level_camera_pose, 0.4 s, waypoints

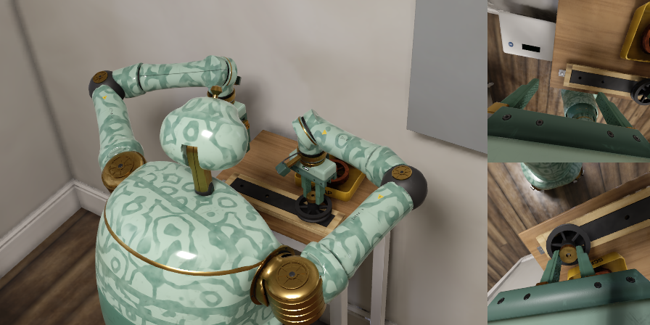R 63 1208 1270, 0 100 0, -71 0 70, 29. L -146 1141 1428, 0 100 -1, 80 0 -60, 110. Base. Camera 1294, -6 65 76, 100 9 0
R516802567500600500429500570029 L463785607500600499580500440110 B500500500

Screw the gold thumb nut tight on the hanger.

R515803567500600500510500599023 L464785607500600499580499440110
